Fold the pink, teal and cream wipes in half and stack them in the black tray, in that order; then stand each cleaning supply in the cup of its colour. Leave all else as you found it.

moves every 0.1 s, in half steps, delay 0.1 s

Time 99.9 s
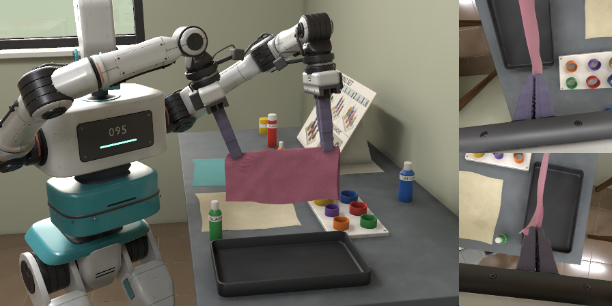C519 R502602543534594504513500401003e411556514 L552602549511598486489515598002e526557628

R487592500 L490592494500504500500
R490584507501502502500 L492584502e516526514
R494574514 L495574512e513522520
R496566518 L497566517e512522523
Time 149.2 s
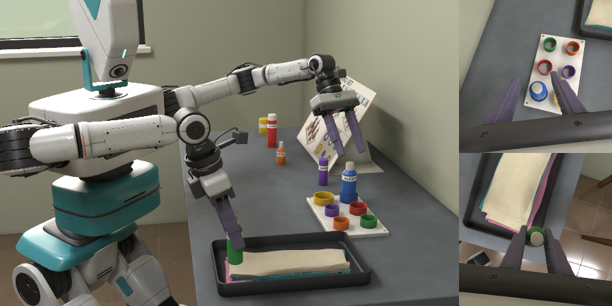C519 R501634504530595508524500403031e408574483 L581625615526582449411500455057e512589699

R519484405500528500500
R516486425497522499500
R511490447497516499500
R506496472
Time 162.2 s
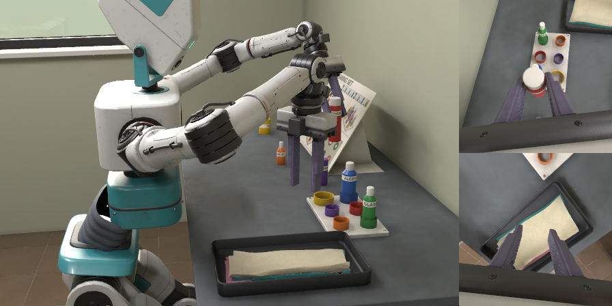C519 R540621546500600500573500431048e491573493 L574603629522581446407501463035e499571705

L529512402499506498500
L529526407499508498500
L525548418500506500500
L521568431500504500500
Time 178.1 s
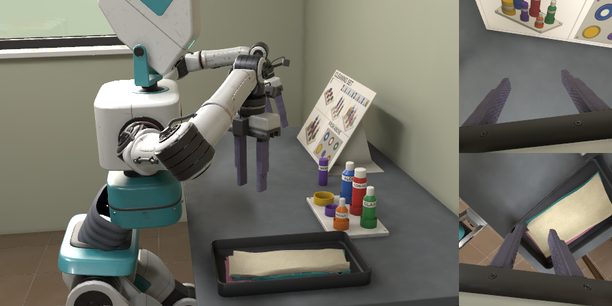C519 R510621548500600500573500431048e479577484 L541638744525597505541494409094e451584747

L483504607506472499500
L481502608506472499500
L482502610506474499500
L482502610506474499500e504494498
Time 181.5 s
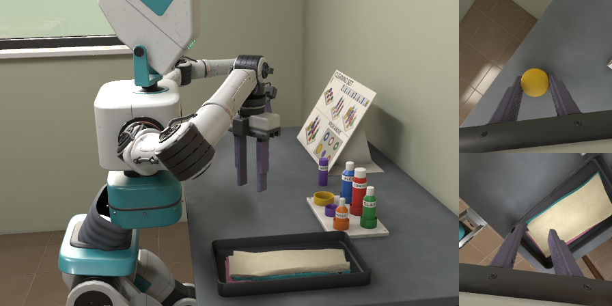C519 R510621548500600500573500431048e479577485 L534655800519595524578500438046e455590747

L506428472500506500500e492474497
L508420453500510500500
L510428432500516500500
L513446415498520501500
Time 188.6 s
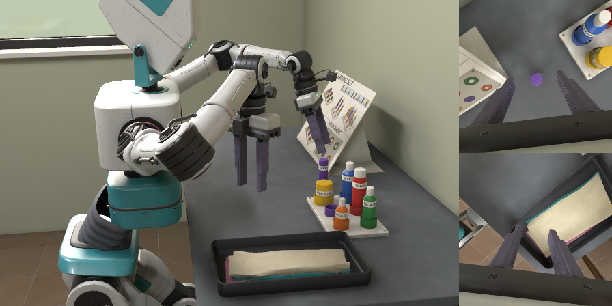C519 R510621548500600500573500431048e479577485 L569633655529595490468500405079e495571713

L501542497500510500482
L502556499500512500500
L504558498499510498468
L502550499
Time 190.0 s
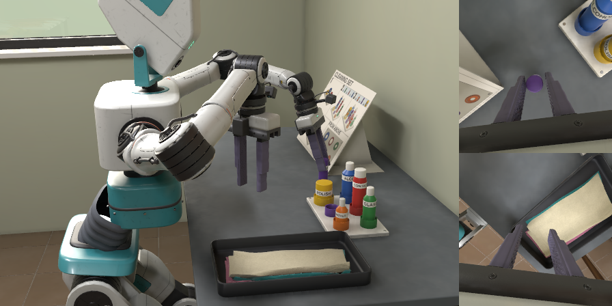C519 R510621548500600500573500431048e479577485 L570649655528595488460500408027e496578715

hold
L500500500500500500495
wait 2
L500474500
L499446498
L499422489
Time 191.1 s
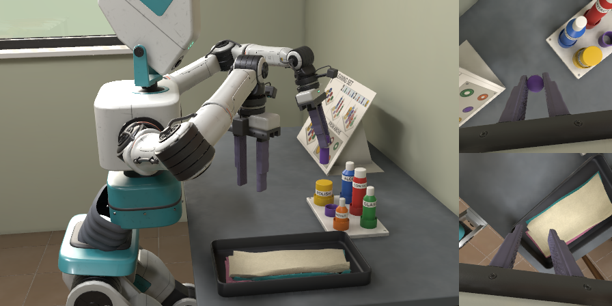C519 R510621549500600500573500431048e479577485 L569628647528595486457500410027e496570710

L495490393500512500500
L494502391500514500500
L494502391499514498500
L494500391499514498500
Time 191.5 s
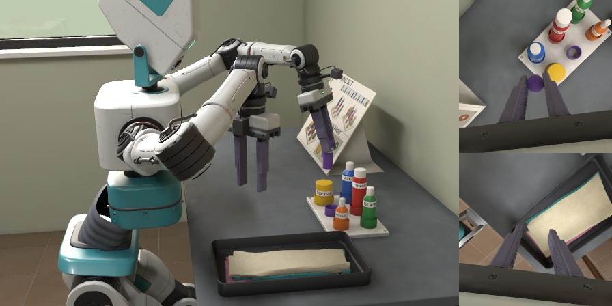C519 R510621548500600500573500431048e479577485 L568626623526595484448500415027e502567694

L495502393499514498500
L493514398499512498500
L495530411499510498500
L498540443499508498500
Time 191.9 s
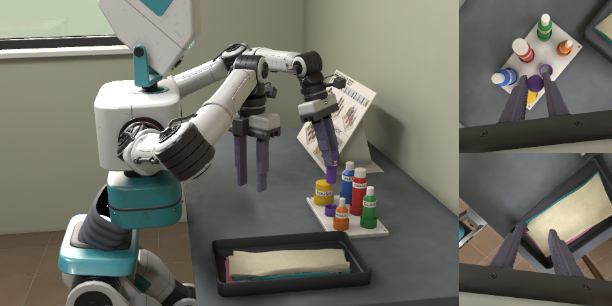C519 R510621548500600500573500431048e479577485 L566628600525595482440500420027e506569676

L500540473
L500524491
L499508498
hold
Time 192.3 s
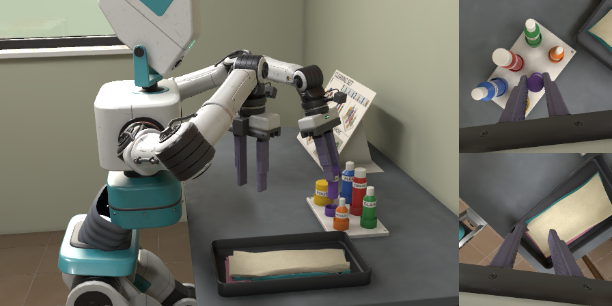C519 R510621548500600500573500431048e479577485 L566634594525595481438500422027e507573669

hold
L500516500
L500532500
L500536500
L501532502
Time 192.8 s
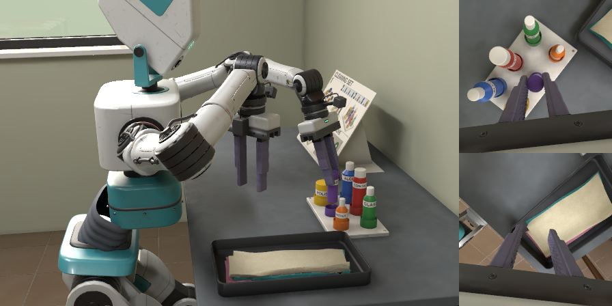C519 R510621548500600500573500431048e479577485 L566638594525595481438500422027e508574670

L500532500
L500532500
L500520500
hold
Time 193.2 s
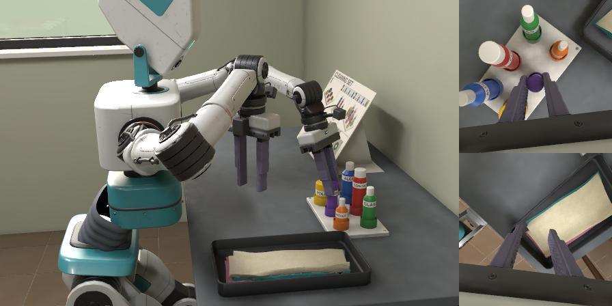C519 R510621548500600500573500431048e479577485 L566645594525595481438501422027e509577670

hold
R500500500500500500526 L500500500501500502517
hold
hold
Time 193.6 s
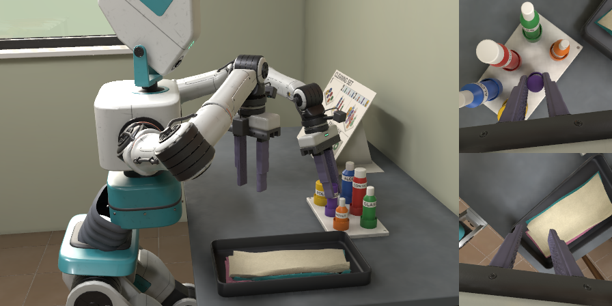C519 R510621548500600500573500431048e479577485 L566646594524595481438500421028e509578670

hold
hold
hold
R500500500500500500526 L500496500
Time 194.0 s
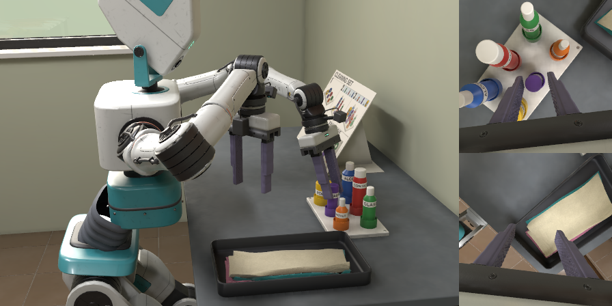C519 R510621548500600500573500431074e479577485 L566646594524595481438500421044e509578670

L500478500
R500500500500500500530 L498456501499500498509
L491438505
R500500500500500500508 L483428511500500500540
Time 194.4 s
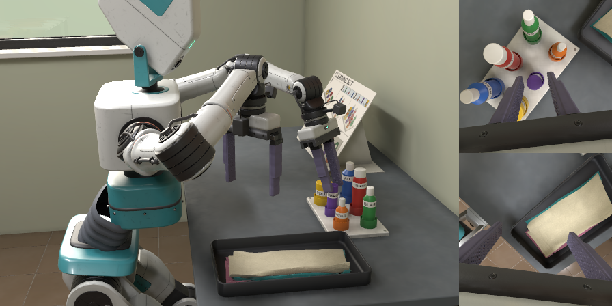C519 R510621548500600500573500431125e479577485 L565640594525595481438500422044e509576670

L464428523501500502540e481452530
L447430532501500502540e476448546
L438434536500500500527e473452557
L434438538498500501539
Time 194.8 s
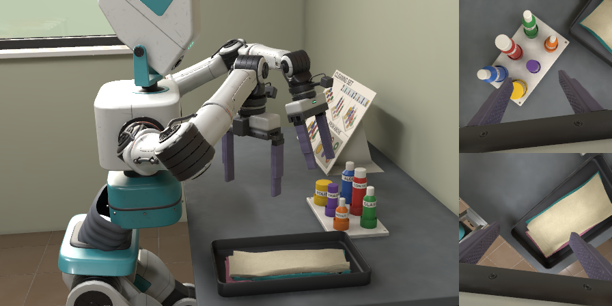C519 R510621548500600500573500431128e479577485 L556624600525595481438501422084e505565677

L436440537
L441444534501500502538
L454458528
L467472519
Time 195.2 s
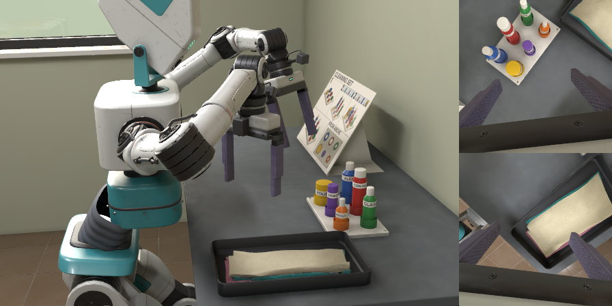C519 R510621548500600500573500431128e479577484 L543611608525595480438500422128e498557689

L484486508
hold
hold
hold
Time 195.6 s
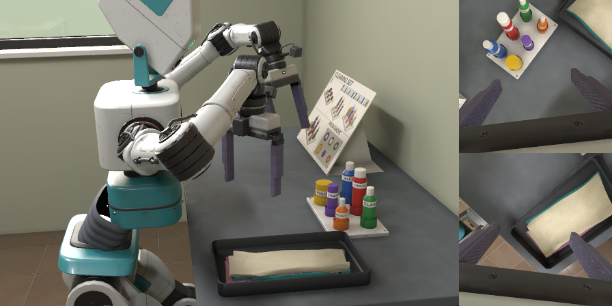C519 R510621548500600500573500431128e479577485 L540608609525595481438500422128e496555692

hold
hold
hold
hold
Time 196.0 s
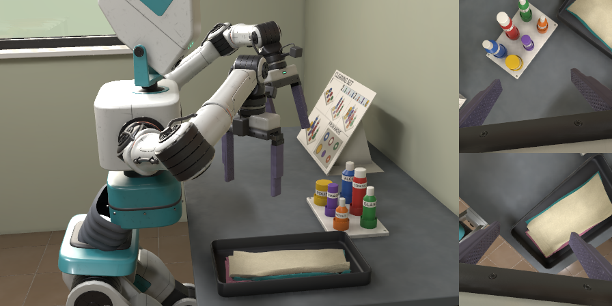C519 R510621548500600500573500431128e479577485 L540608609524595481438500422128e496555692

hold
hold
hold
hold
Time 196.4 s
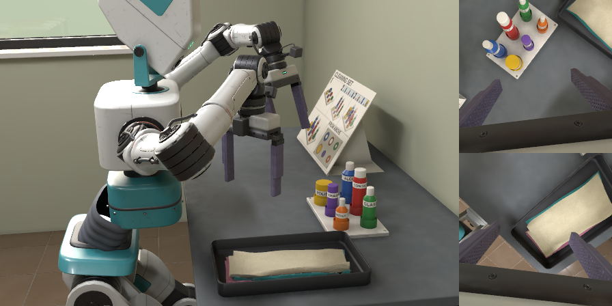C519 R510621548500600500573500431128e479577485 L540608609524595481438500422128e496555692

done
